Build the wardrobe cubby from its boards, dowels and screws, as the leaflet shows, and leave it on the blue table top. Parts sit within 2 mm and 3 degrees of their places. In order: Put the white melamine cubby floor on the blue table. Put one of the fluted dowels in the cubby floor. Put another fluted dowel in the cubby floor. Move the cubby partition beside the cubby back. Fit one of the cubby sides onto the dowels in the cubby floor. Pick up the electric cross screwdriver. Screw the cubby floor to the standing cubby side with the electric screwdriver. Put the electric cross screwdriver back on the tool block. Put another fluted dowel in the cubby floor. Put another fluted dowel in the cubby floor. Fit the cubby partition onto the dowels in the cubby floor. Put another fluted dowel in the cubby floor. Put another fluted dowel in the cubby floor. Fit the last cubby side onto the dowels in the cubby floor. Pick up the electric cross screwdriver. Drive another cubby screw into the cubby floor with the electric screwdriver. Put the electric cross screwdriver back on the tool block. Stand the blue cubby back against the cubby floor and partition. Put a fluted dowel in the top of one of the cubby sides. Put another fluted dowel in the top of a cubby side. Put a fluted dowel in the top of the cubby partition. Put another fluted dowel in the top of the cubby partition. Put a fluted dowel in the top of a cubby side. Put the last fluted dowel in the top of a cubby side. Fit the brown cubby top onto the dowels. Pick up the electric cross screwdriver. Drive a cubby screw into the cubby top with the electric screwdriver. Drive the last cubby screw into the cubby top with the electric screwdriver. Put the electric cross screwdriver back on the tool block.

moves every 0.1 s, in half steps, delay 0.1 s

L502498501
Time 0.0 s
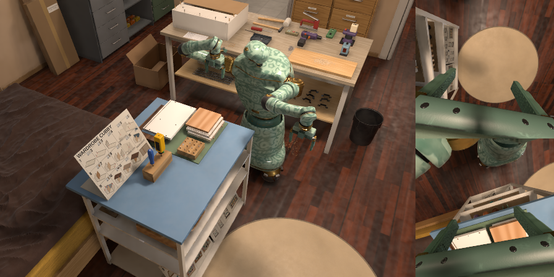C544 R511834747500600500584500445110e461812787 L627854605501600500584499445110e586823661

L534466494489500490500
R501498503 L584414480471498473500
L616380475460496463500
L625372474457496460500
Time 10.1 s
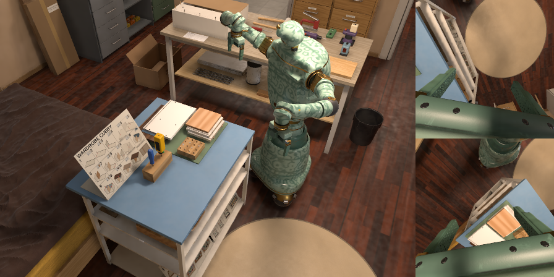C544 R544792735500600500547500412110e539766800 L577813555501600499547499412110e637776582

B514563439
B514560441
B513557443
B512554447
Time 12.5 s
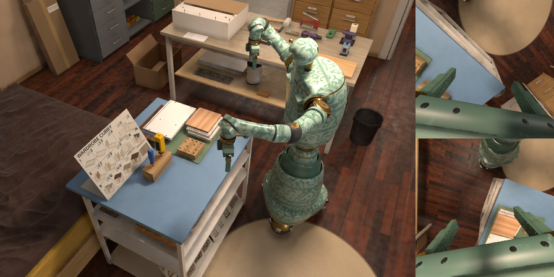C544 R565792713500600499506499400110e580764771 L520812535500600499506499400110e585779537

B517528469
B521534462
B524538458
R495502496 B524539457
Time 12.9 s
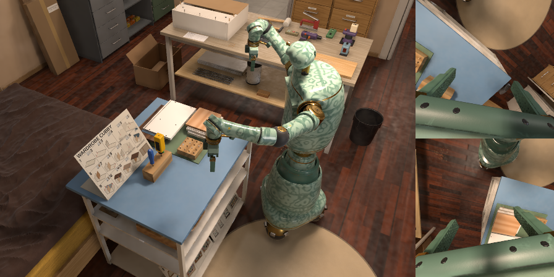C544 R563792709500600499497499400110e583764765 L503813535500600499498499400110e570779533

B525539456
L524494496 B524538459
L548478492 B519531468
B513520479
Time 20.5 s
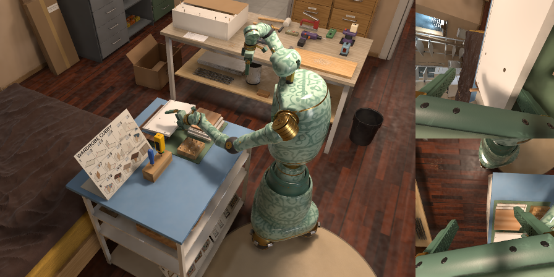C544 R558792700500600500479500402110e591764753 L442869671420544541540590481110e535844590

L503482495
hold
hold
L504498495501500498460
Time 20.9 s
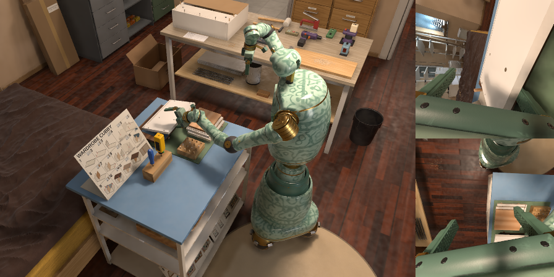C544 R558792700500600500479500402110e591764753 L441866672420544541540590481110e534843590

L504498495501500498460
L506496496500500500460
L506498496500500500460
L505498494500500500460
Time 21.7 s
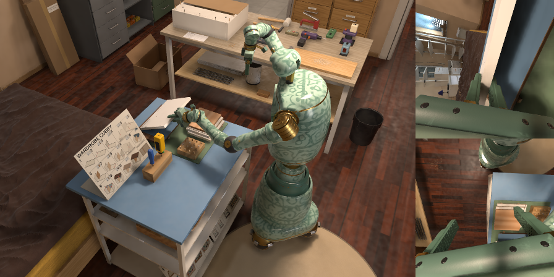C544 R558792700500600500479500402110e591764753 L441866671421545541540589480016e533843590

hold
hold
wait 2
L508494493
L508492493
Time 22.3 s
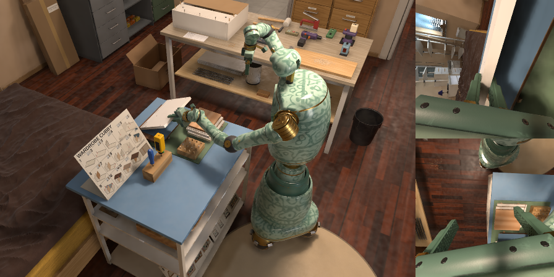C544 R558792700500600500479500402110e591764753 L441866672421545541541589480016e533842590

hold
L504494495505498503500
hold
L505490494
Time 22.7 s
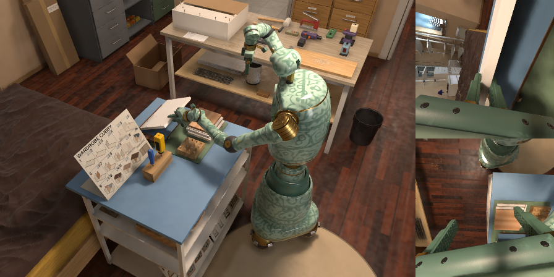C544 R558792700500600500479500402110e591764753 L441866671421546540541589480016e534843590

L508474493
L509450491
L510424493
L508400493e480458528
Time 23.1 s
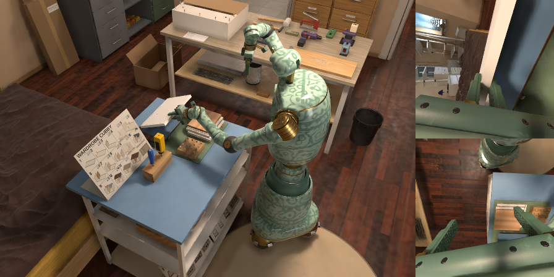C544 R558792700500600500479500402110e591764753 L442857671421547540542588479016e533842589

L507380494e476446533
L503366493e475438539
L509364486e476440537
L514370471508498506500e480448524
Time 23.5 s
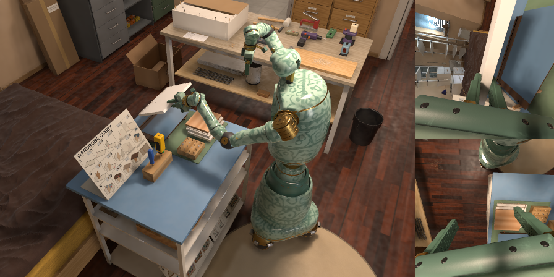C544 R558793700500600500479500402110e591764753 L443833670421547540542588478016e529835589

L526400435511498510500e490482493
L539434399512498512500e502518459
L544470377510498511500e511538439
L546488374510496511500e519542432
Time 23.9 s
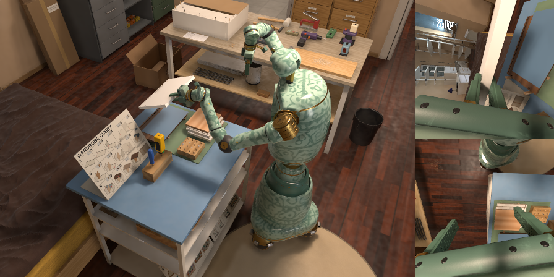C544 R558792700500600499479499402110e591764753 L449815655420541543537591481016e526834581

L547498372510496511500e528542427
L547498372510496511500e531536424
L548496370509496513500e537528420
L546498369509496513500e544522419
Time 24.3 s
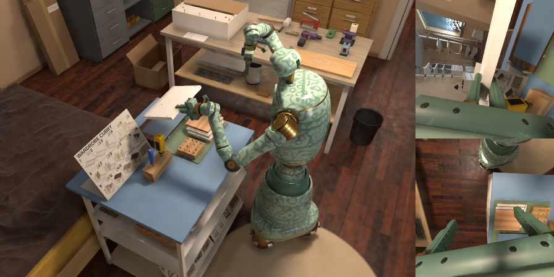C544 R558792700500600499479499402110e591764753 L461814625417532544529595485016e536846551

L547500367508496511500e552514416
L547502367508496511500e563508417
L546504365510494511500e576504418
L547508361508494511500e586500425
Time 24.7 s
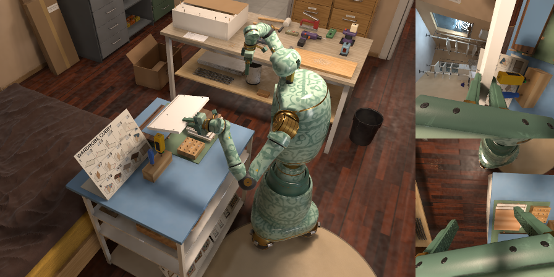C544 R558792700500600499479499402110e591764753 L470813601415525546522597488016e549847530

L550508360507494510500e595500439
L549506362507494510500e598500455
L550508365508494511500e599504473
L550510365508494511500e593508490
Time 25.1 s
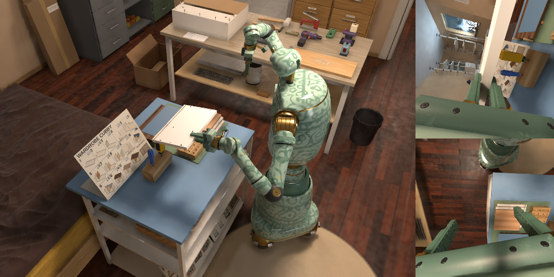C544 R558792700500600499479499402110e591764753 L481812574414518547515598492016e577843509

L548510364507494508500e582512503
L549508362507494508500e568516514
L548510364508494511500e557524524
L548514374510496511500e539528529
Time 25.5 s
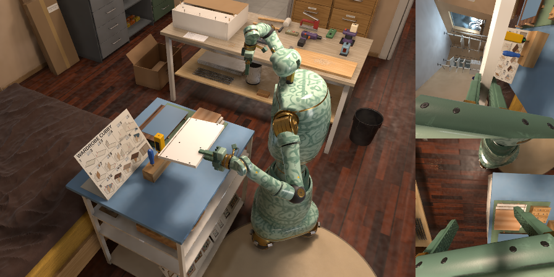C544 R558792700500600499479499402110e591764753 L491812546412511546509599493016e603843508

L538532401514498509500
L526552426513496506500
L512564450
L506568472506496501500
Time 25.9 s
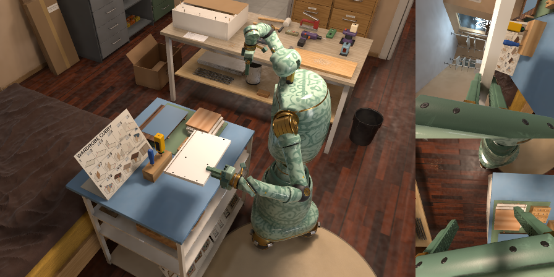C544 R558792700500600500479500402110e591764753 L499821527411504546503600497016e612852518

L502570486
L500568491
L501568494
L502568496
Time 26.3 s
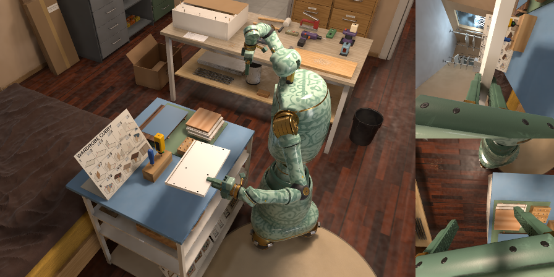C544 R558792700500600500479500402110e591764753 L499834526411504546503600497016e613857523

L502568496
L502568496
L502566496
L502568496e488526539
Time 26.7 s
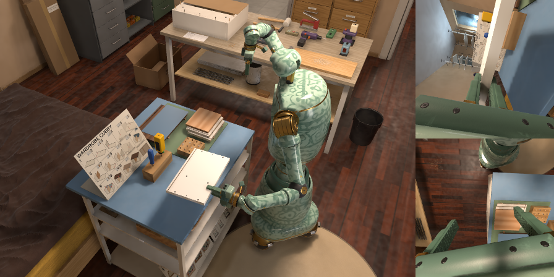C544 R558792700500600500479500402110e591764753 L499851526411504546503600497016e612863531

L499566497e486526540
L499568497506500501500
L501568498
L501566498
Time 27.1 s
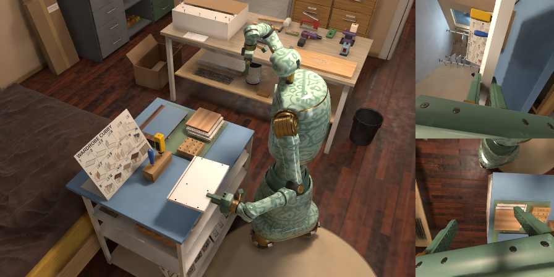C544 R558792700500600500479500402110e591764753 L499864526411504546503600498016e610866536

L501566498
L501568498
L501568498
L501562498
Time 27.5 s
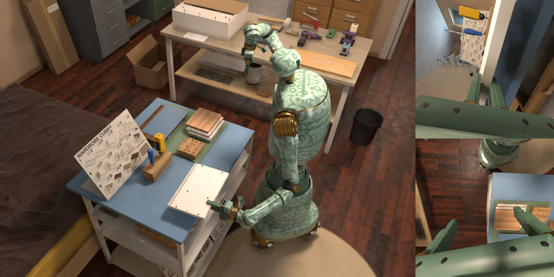C544 R558792700500600500479500402110e591764753 L499879526411504546503600498016e606868540

L501538498
hold
hold
hold
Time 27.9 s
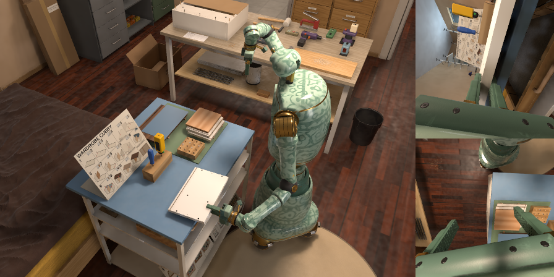C544 R558792700500600500479500402110e591764753 L499885526411504545503600498016e604869542

hold
L502502496506502505500
L498506499
L492514503507502503500
L490520507510506502500
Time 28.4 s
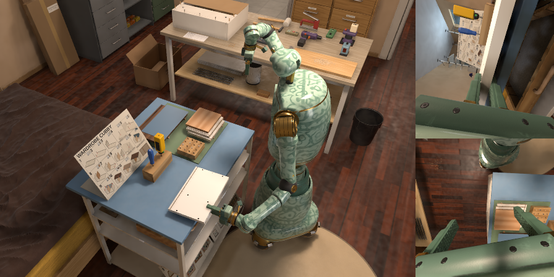C544 R558792700500600500479500402110e591764753 L499886526411503546502600499016e603869542

L490522507
L491520505505504503500
L496516503
L499510497
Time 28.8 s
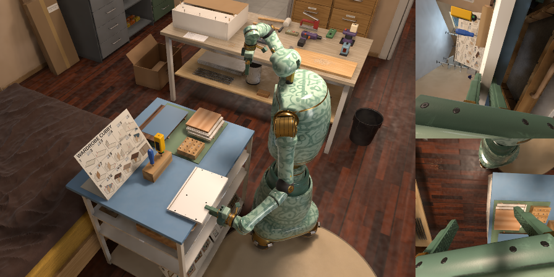C544 R558792700500600500479500402110e591764753 L497890528413502549502600501016e599870541

L502512496
L502512496500500500520
hold
hold
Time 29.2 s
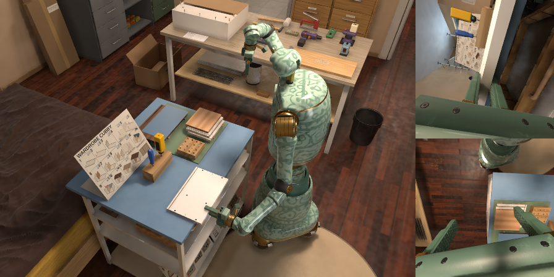C544 R558792700500600500479500402110e591764753 L497891528413501550501600500036e597870541

hold
hold
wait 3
L499510497
L499512497
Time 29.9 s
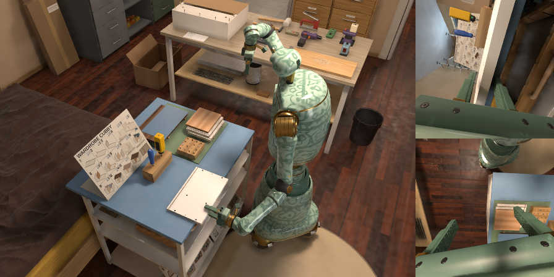C544 R558792700500600500479500402110e591764753 L497891528413501550502600501036e598870541

L499512497
hold
hold
hold
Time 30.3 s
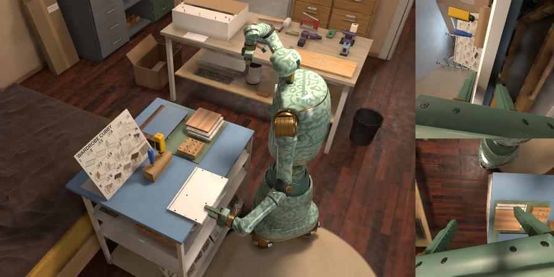C544 R558792700500600500479500402110e591764753 L497893528413501550502600501036e597870541

L520506485501500498500
L541504473
L548504469498500499500
L547500471
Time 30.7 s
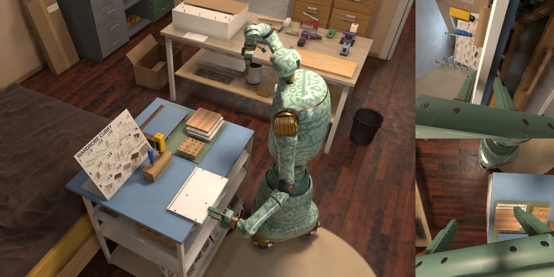C544 R558792700500600500479500402110e591764753 L502892525413502549502600501036e600869540

L548488469
L548470469500500500500
L533432478e557490505
L514402493499500497500e556486502
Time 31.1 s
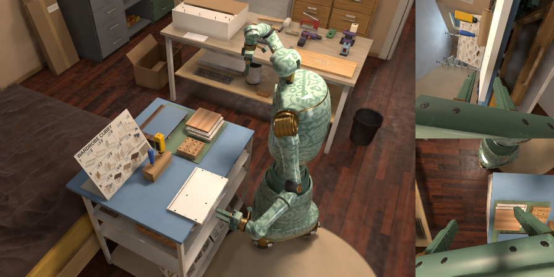C544 R558792700500600500479500402110e591764753 L512886519413503549503600500036e609867538

L492406527493502488500
L472428560488504479500
L460466585483504470500
L454498602478504463486e500474458
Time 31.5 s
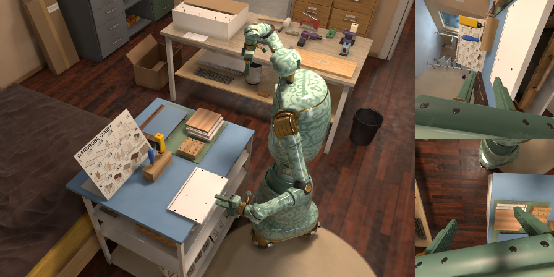C544 R558792700500600500479500402110e591764753 L509868529415518550516598492036e619862534

L452510608477506460500e465476444
L453512610477506460500e428480437
L455512611477506460500e389486444
L455510609477504460500e350488456
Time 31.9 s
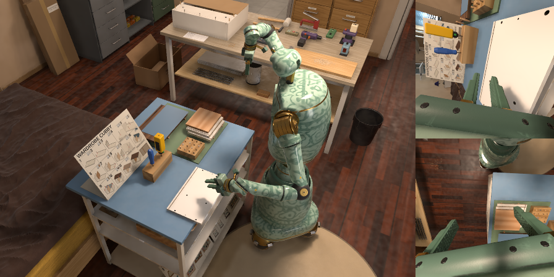C544 R558792700500600500479500402110e591764753 L499870554429552547544585473022e613856523

L456510603477504460500e321486476
L459510598474504461500e304486508
L459510598474504461500e297492551
L459506602473506459500e297490590
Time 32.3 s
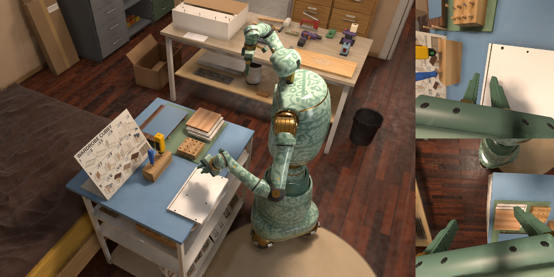C544 R558792700500600500479500402110e591764753 L489872578450579536566562457022e582853517

L458504604473506459500e306478621
L457502606472506460500e327464644
L459502607472506460500e349450661
L462502604471508462500e375434673
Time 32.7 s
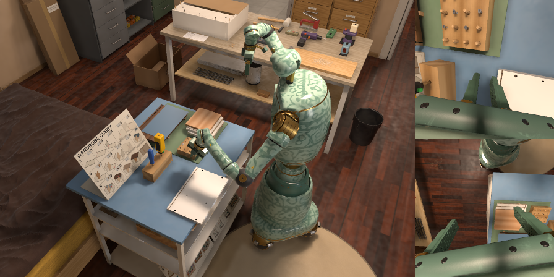C544 R558792700500600500479500402110e591764753 L480874602479596518578528444022e546849537

L467510590475506468500e408434669
L474520574481504474500
L489518543490502484500
hold
